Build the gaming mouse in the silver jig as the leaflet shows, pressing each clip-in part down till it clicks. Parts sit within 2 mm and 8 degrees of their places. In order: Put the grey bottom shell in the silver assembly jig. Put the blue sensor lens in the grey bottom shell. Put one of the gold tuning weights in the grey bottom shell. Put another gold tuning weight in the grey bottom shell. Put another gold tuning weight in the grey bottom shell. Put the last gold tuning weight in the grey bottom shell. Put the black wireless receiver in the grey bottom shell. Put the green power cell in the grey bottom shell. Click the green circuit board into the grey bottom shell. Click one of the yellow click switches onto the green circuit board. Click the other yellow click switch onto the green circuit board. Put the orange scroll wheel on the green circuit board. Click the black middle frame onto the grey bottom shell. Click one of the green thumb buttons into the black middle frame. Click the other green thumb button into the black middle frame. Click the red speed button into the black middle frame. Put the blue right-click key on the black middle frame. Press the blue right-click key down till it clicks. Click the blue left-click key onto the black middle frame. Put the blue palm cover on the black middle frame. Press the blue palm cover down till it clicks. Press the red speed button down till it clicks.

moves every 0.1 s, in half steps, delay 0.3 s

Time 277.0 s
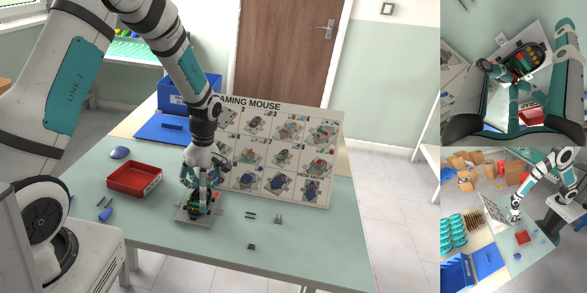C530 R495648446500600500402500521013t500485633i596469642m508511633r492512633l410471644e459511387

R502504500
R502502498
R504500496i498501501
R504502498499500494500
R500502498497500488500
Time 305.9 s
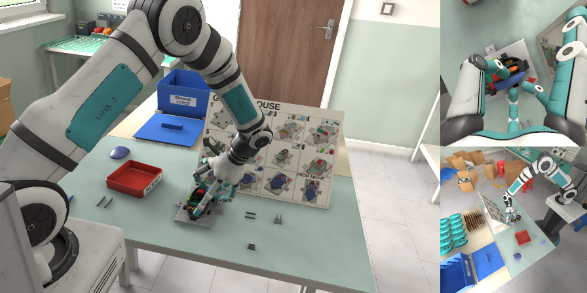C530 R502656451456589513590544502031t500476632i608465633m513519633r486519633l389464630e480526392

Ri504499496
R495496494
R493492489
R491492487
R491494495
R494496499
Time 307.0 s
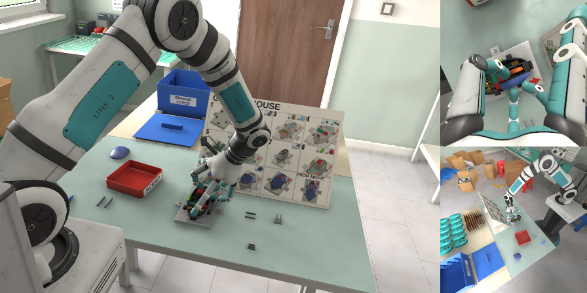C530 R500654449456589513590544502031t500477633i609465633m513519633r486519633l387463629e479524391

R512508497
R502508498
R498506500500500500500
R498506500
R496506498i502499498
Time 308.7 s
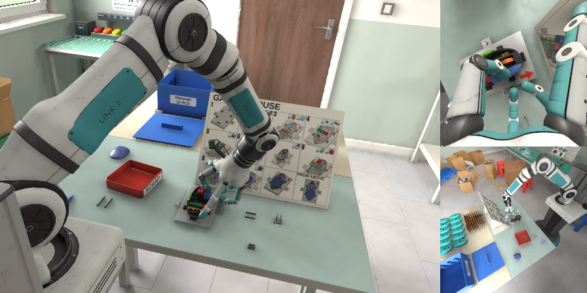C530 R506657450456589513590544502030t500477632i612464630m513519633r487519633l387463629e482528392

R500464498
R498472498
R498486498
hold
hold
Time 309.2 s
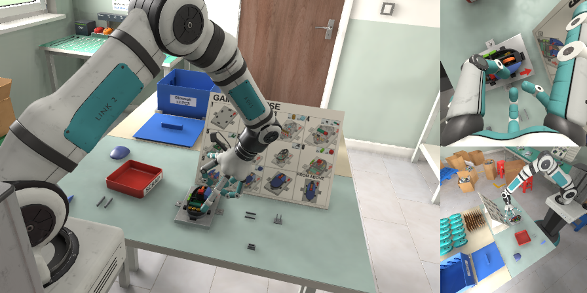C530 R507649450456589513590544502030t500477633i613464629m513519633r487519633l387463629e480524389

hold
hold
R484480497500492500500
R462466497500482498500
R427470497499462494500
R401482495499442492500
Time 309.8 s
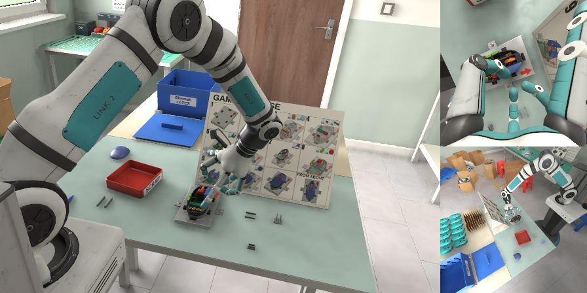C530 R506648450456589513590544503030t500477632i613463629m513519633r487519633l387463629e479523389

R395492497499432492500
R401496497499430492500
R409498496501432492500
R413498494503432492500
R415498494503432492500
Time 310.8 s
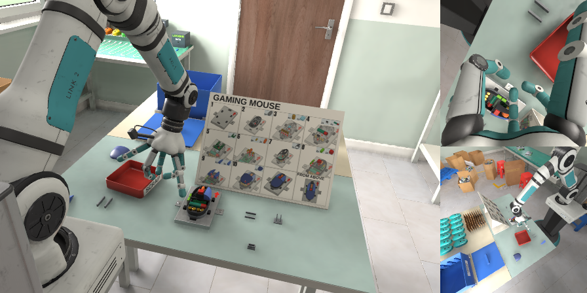C530 R460643447480595475538531587030t500477632i613463629m513519633r487519633l387463629e447512394

R423498493510432497500
R423498493510432499500
R421498493508432501500
R421498491508432501500
R419498491508432503500
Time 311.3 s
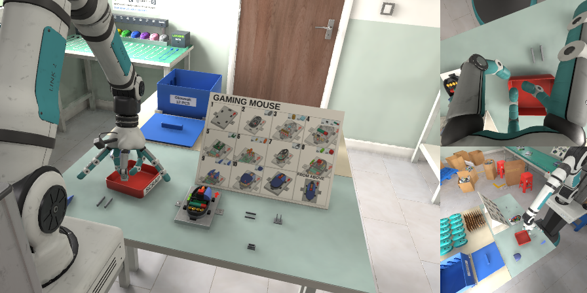C530 R439643446501597477475523594030t500477632i613463629m513519633r487519633l387463629e433507390

R415500492509432505500
R411504492509432507500
R411512490507434507500
R421534491507438507500
R439556493505446508500
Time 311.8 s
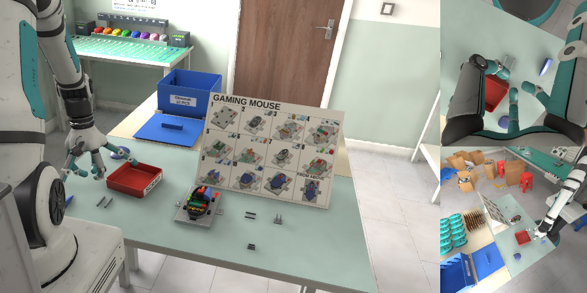C530 R415643444511599489421515559030t500477632i613463629m513519633r487519633l387463629e422505384

R467558495503464506500
R492548497502480504500
R502526498
hold
R502498498
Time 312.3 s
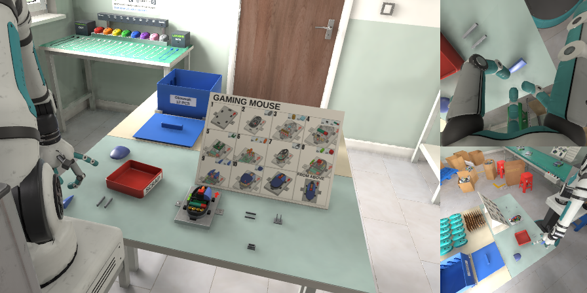C530 R399655443509600498402509516030t500477632i613463629m513519633r487518633l387463629e414510390

R502498498500500500500
hold
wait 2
R504518498500502500500
R506536497500504500500
R504536498
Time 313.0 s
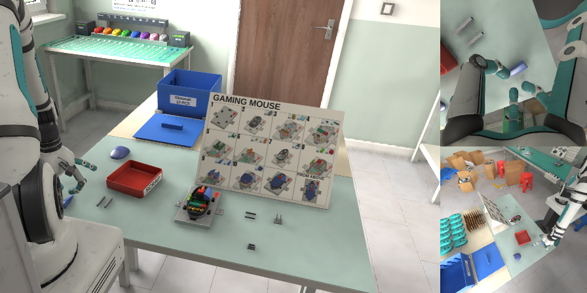C530 R399658443508600499401509514030t500477632i613463629m513519633r487518633l387463629e414510391

R502526498
R502512496
hold
hold
hold
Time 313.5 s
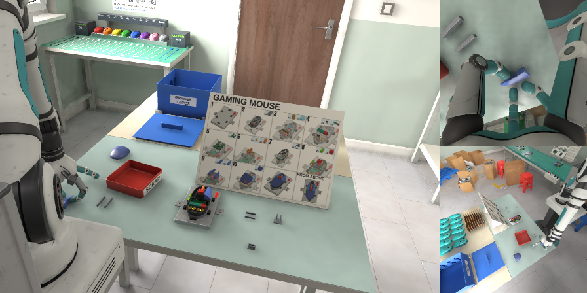C530 R399666443509600498402509516030t500477632i613463629m513519633r487518633l387463629e412515396

Rt500502500m499499500r501498500
Rt500505500m497496500r503496500
Rr503496500
Rt500505500m497496500r503496500
Rt500504500m497496500r503496500
Rt500504500m497496500r503496500
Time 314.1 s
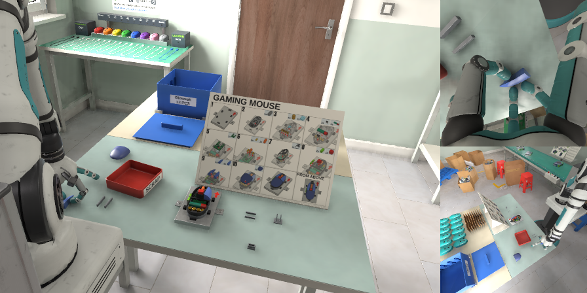C530 R400665443509600499402509516023t500481632i613463629m512516633r489516633l387463629e412514396

Rt500505500m497496500r503496500
Rt500500499m500499499r501499499
Rt500502497i499500501m499498497r502498497l501501502
Rt500504496i496501504m497496496r503496496l503501503
Rt500506496i492502507m497496496r503496496l506502505
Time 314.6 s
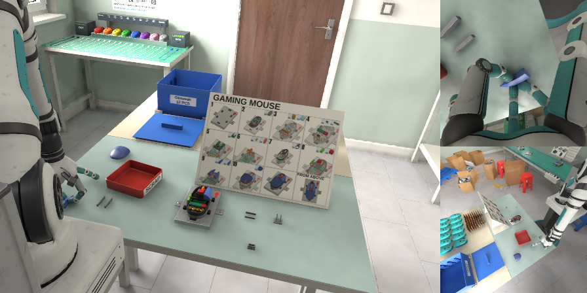C530 R399665443509600499402509516014t500485633i613463629m509513634r491512634l387463629e412514396

Rt500505497r502496497l506502505
Ri493502506m498496497l506502505
Ri494502505r502495497l506502505
Ri495502504l506502505
Rm498495497l506502504
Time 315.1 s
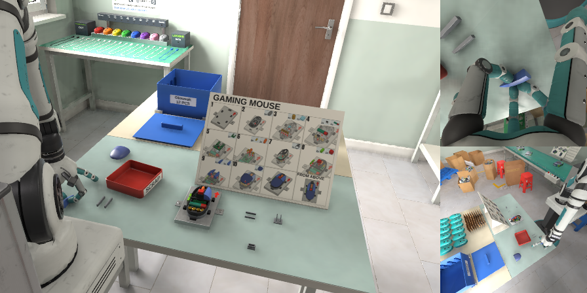C530 R400666443509600499402509516013t500486631i606465636m508512632r492512632l393465634e412515396

R502492498i498501502l506502504
R502486498l506502504
R502484498l507502504
R502480500
R504460500500502498500i499500501
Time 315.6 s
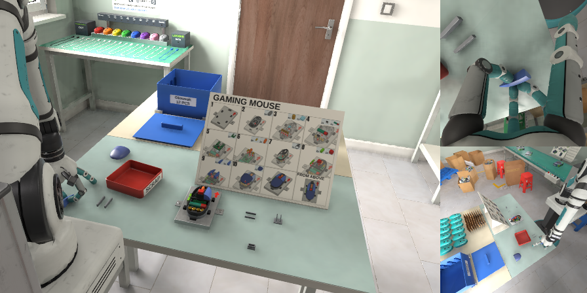C530 R400664443509600499402509516012t500486631i600468640m508512632r492511632l402468641e412514395

R516438499502502496500l504501502
R548436502501502494500
R585446506501504492500
R607468510503506488500
R615488510503506486500t500504498i502500499l502501501
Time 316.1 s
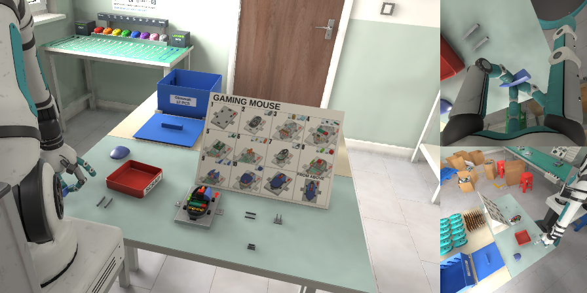C530 R405652443511599499402511517012t500486631i598468641m508512632r492511632l409470644e417507387

R617498509503508484500
R617500509502508482500
R617500509502506482500
R618500511503506484500
R620500511503508484500
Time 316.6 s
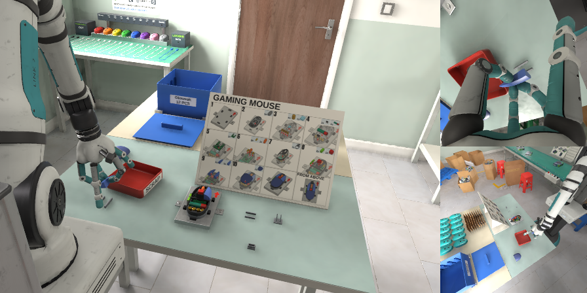C530 R436648447524597500406523524012t500485632i599468641m508512632r492511632l411471645e428505386

R620500511502508482500
R617500509503506484500
R615500510503506486500
R605502508503504488500
R591504508501502490500
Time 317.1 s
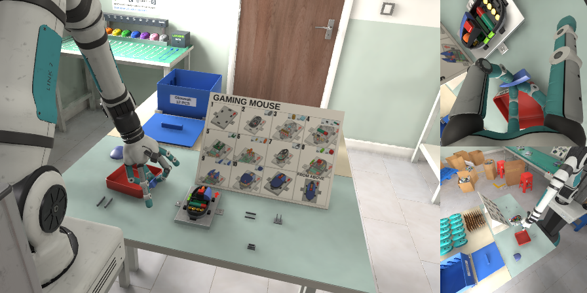C530 R469648450537593500411535530012t500485632i600468640m508512632r492511632l411471645e438508390

R567510506501502492500
R545514504
R522510502
R508502499500500498500
R500498498m499495497
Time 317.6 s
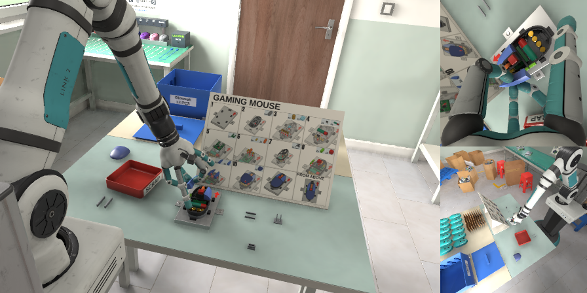C530 R491651452544590499415541533012t500485632i600468640m508512632r492511632l411471645e447512394

hold
hold
hold
hold
R500508496498498498500
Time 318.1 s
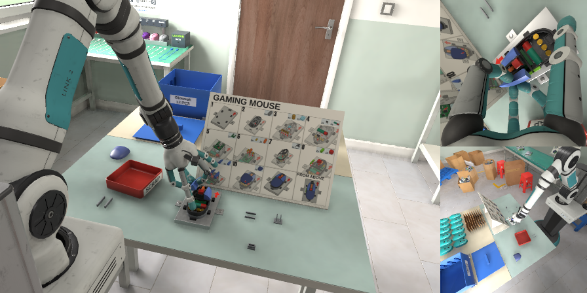C530 R492651453545590499416542533012t500485632i600468640m508512632r492511632l411471645e447512395

R498516496496496496500
R498516498496496496500
R500512498
R502508496
R504506496
R504504498
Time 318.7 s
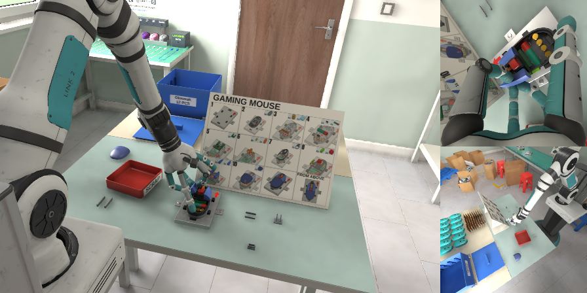C530 R492654452546589498416545530012t500485632i600468640m508512632r492511632l411471645e447515398

R504502498
hold
hold
Rt500503498m499496498r501496497
Rt500501499m500499499r500499499
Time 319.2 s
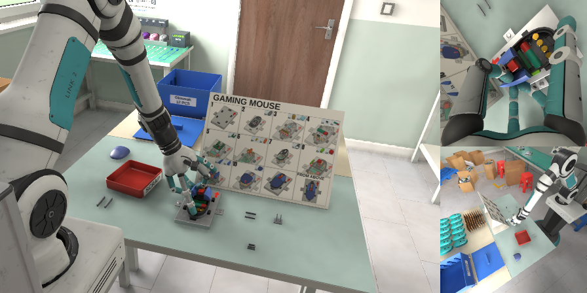C530 R492655452547588498416545530012t500485631i600468640m508512632r492511632l411471645e448515399

Rt500499500m500501500r500501500
hold
Rm501501500r499501500
Rt500498501
Rt500496501m503502500r497503500
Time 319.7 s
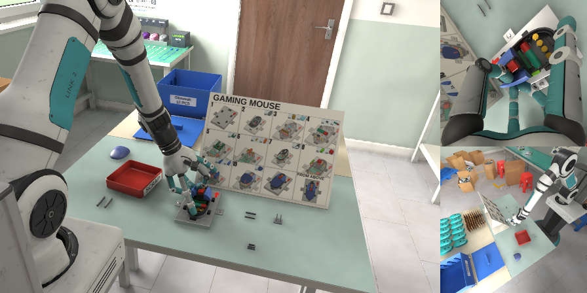C530 R492656452547588498416545530014t500485631i600468640m509513632r492512632l411471645e448515399

Rt500491501i504498497m505506500r494507500l492497496
Rt500490502i509497493m505506500l487496492
Rt500490502m503504500r497504500l483495489
Rt500496501i508497493l485495489
Rt500501500l489496492
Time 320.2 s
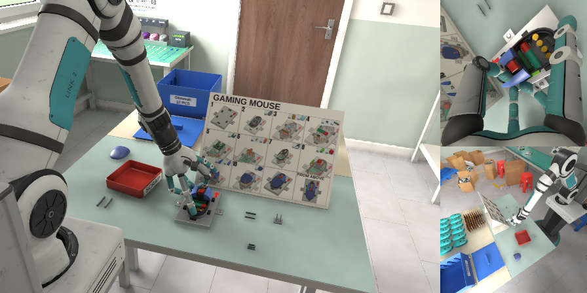C530 R492656452547588498416545530027t500478632i603467638m513517632r488518632l405469642e448515399

Rt500504500i504499496m500500501l493498494
Rt500503500
Rl498499498
hold
R502494496i506498494
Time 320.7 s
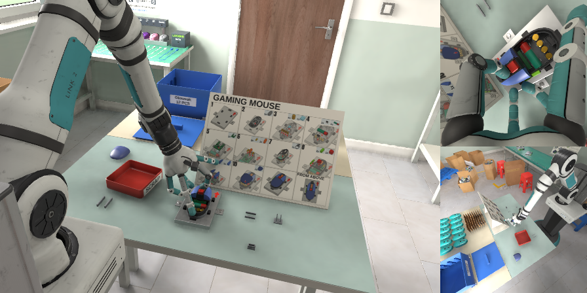C530 R492656452546589498416545530030t500477633i608465633m513519633r487519632l389464631e448515399

R505490493
R507492493
R507496493i504498496
R504496498
R498494500i504499496m501498499
R485496507m501497499
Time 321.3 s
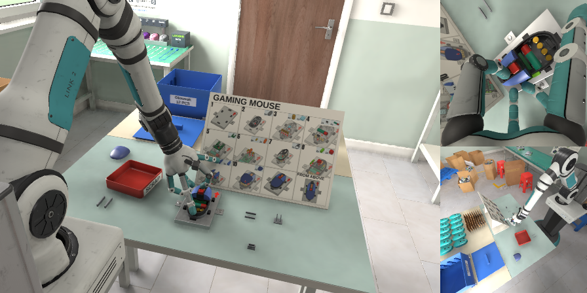C530 R493654451546589498416545530031t500477633i610465632m513520633r487519632l388463629e448514397

R475500512i503499497m500499499
R477506510
R484510503
R492510499
R500508498
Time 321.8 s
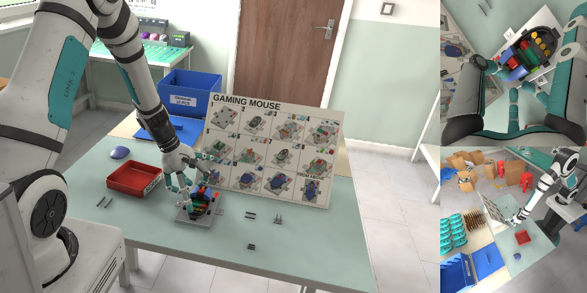C530 R489654453547588498416545530030t500477633i611464631m514518633r487519632l388463629e446515399

R502506498
R504506498l500501500
R504506498
R504506498l499501500
R504504498
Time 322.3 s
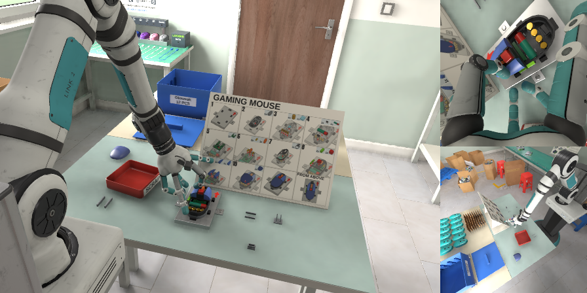C530 R488657454547588498416545530030t500477633i612464630m514518632r487519632l388462629e446516400

hold
Rl500501500
Rt500499502
hold
R500494498
R496486498l501501501
R496478498
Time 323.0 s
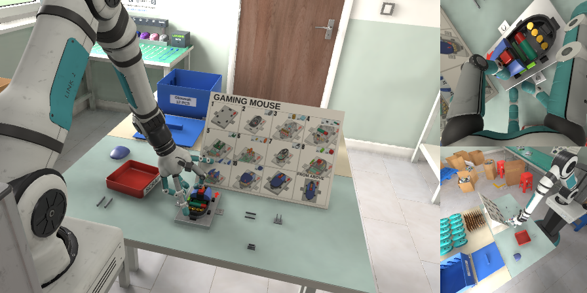C530 R488657454547588498416545530030t500478632i612464630m514518632r487519632l387463629e446517400

R498470498l500499500
R500466498t500500499
R500466498
R500478498
hold
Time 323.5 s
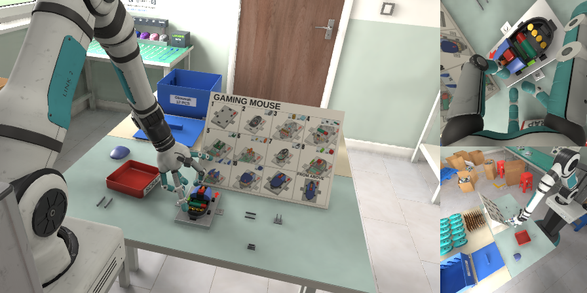C530 R487652454547588498416545530030t500477633i612464630m514518632r487519632l387464629e445513396

R502498500
hold
hold
hold
Rt500498503m502502503r498502503
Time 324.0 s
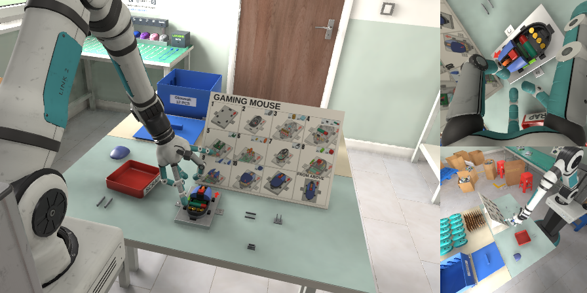C530 R487648454546589498416545530030t500477632i612464630m514518632r487519632l387463629e444512395

Rt500483512m510514512r490513512
Rt500462516m524533517r476533517
Rt500446512m531543513r469543513
Rt500454503m528539503r472539503
Rt500468498
Rt500485497m510514496r490513496
hold
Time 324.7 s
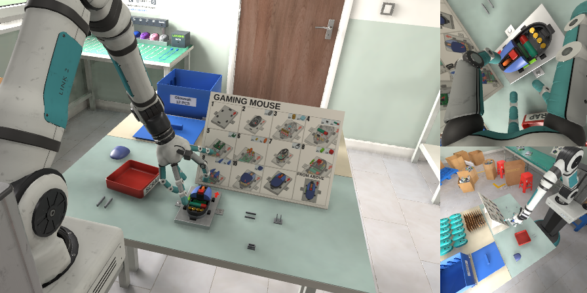C530 R487648454546589498416545530118t500432650i612464630m539554651r461554651l387463629e444512395

hold
R498478498500500502500t500506500i501500499m497497500r502497500
R488456503t500510500m495493500r505493500
R459456518501496506500t500512500m493491500r507491500
R429468535501494510500t500510500m494491500r507491500
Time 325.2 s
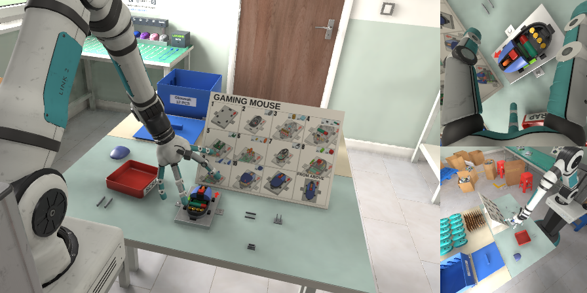C530 R487648454546589498416545530158t500410647i612464630m553573646r447572646l387463629e444511394

R414482548499494514500t500507500m494491500r506492500
R413494558499492516500t500505500m494491500r506491500
R418500566499492516500t500505500m493491500r507491500
R420500572500490518500t500506500m493491500r507491500
R425498575500490520500t500507500m493491500r507491500
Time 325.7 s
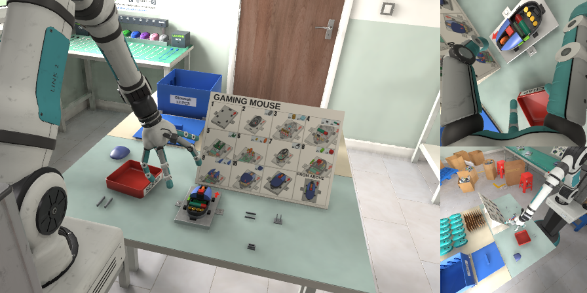C530 R471640463539592500411537526131t500426647i611464631m543559647r457559647l387463629e437509393

R427498577500490520500t500508500m493491500r507491500
R427498577500490520500t500508500m493491500r507490500
R427498577500490520500t500508500m493490500r507490500
R427498579500490520500t500508500m494491500r506491500
R429500579500490518500t500508500m497496500r503496500
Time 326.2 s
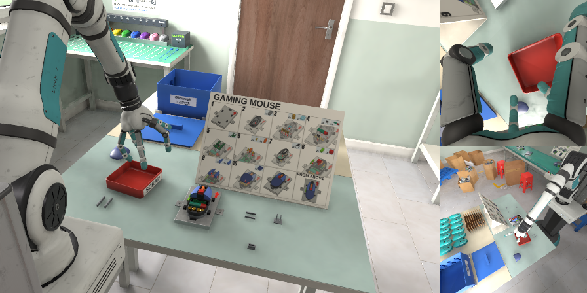C530 R448640484523597501404522517102t500436647i611464631m533546647r467546647l387463629e432517403

R429508577499492516500t500509500m498496500r502497500
R434520570499492516500t500510500
R451540553499494514500t500502499m498498499r502498499
R469554533499496510500t500504499i501500499m496495499r504495499l503501503
R487554515501498506500t500503500i502499498m499500500r500499500l500501500
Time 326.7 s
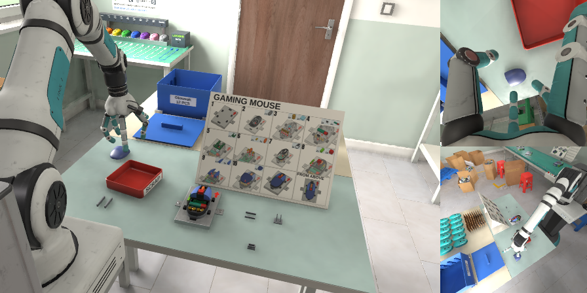C530 R426641506506600501401506508079t500449647i611464631m527537647r473537647l387463629e427533416

R498542502502498504500t500503500m499499500r500499500
R502520498t500506499i501500499m498497499r502497499l502501501
Rt500502500i502499498m501501500r499502500l499499499
Rl499499499
R502498498i503499497r498503501
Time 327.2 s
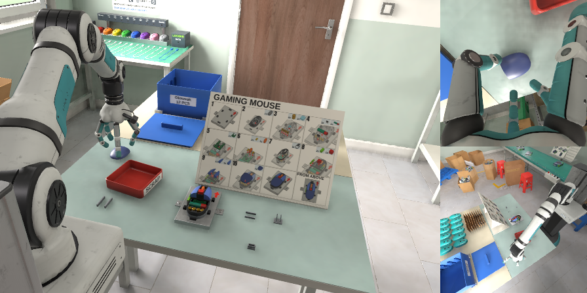C530 R420654512500600500400500504071t500454647i611464631m525534646r475534646l388464630e426543422

hold
Ri501500499
hold
Ri502499498
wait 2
Ri501500499
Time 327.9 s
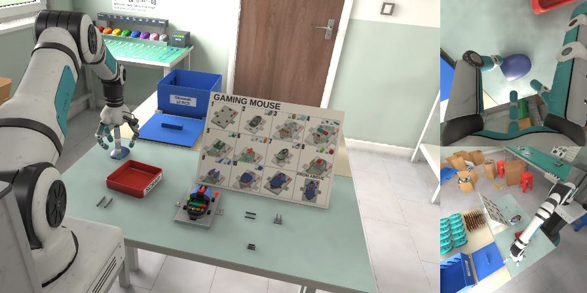C530 R420654512500600500400500505071t500456647i611464631m525535646r474536647l387463629e426543422

hold
R504496498
hold
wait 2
R502518498
R502536498
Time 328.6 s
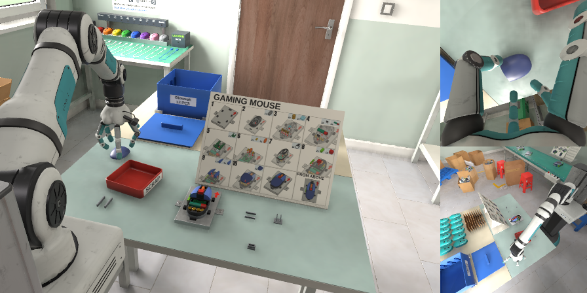C530 R420654512500600500400500505071t500456647i613463629m525535646r474536647l387463629e427543422

R502536498
R502526498
R502512498
hold
hold
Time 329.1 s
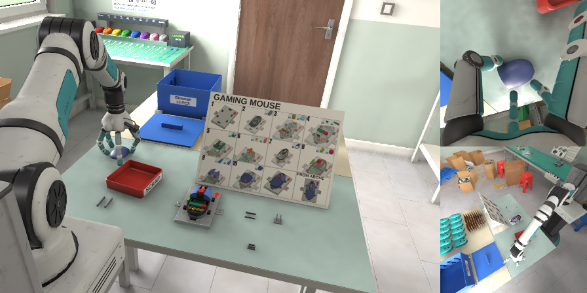C530 R420662513500600500400500505071t500456647i613463629m525535646r474536647l387463629e426547424

Rt500502500m499499500r501498500
Rt500505500m497496500r503496500
Rr503496500
Rt500505500r503496500
Rt500505500m497496500r503496500
Rt500499500m501500500r503496500
Rt500501500m500499500r501499500
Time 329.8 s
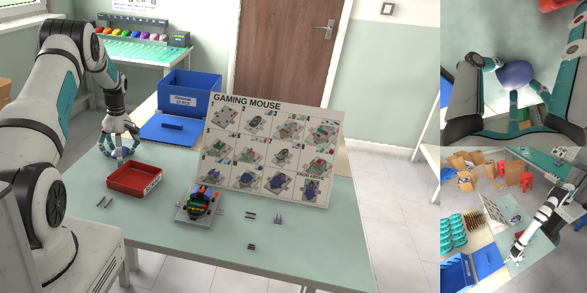C530 R420662513500600500400500505063t500461647i613463629m523532646r476532647l387463629e426548424

Rt500506498i498501502m498496498r502496498l502501502
Rt500512496i494502505m495493497r504494497l506502505
Rt500513496m494492497r505492497
Ri494502505l506502505
Ri494502505m495492498r505492497l506502505
Ri494502505l506502505
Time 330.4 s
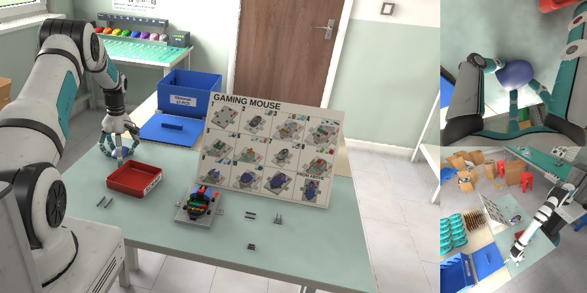C530 R420662513500600500400500505059t500463646i610465632m522531646r478530646l391464632e426548424

Ri494502504l506502504
Ri494502504l506502504
Ri493502504l506502504
R500492498i493502504l507502504
R500484498i493502504l507502504
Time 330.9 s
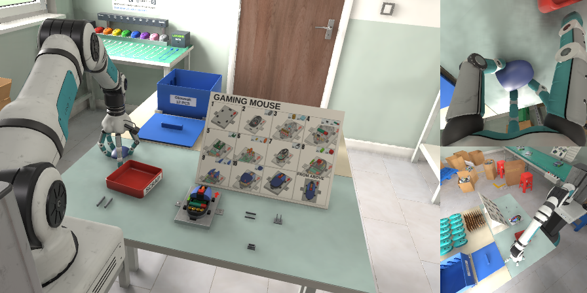C530 R420662513500600500400500505058t500463646i601467639m522531646r479530646l399467639e426548424

R502482498i493502504m496491497
R502480498l505502502
R504458496
R509434489
R533426467
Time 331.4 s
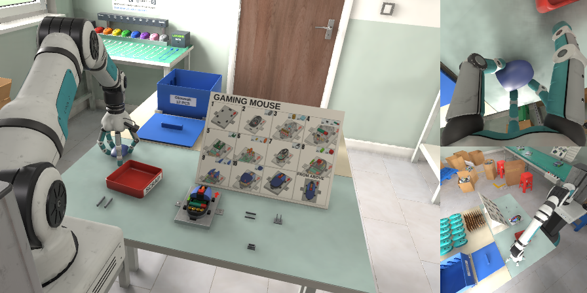C530 R420660512500600500400500505058t500463646i592470644m522531646r479530646l408470644e426546423

R559436440
R575460423r504491497
R583484414
R584494412
R584496412
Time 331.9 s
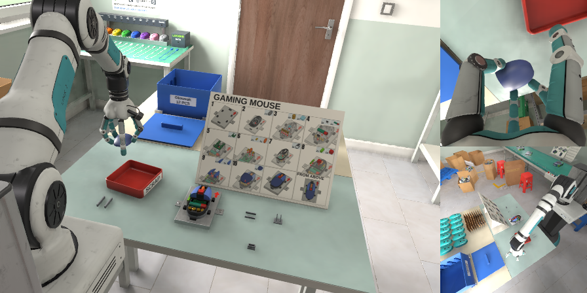C530 R429644504499600501400499505058t500463646i590471645m522531646r479530646l411471645e432528413

R584498412
R584498412
R584498412498502498500
R584498412
R586498412
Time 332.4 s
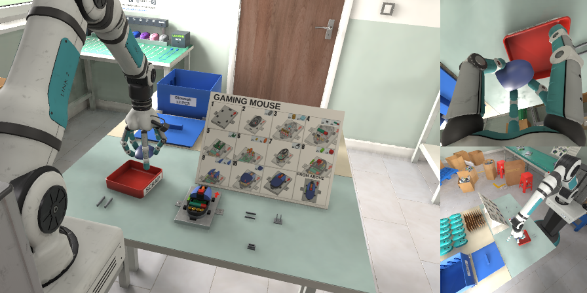C530 R453643480499600501400499505058t500463646i590471645m522530646r479530646l411471645e442515399

R586498412
R584500412
R583500414
R575504421
R564512432t500511496r503491497
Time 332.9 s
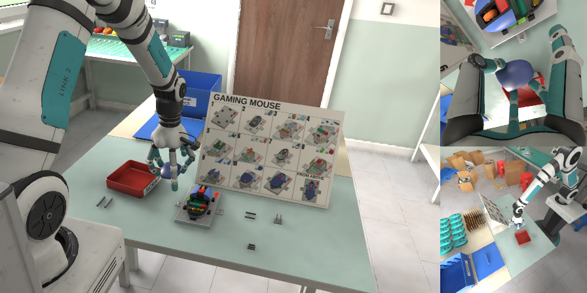C530 R477643456499600500400499505058t500463646i590471645m522530646r479530646l411471645e451508387

R544522454
R524526476
R509518489
hold
hold
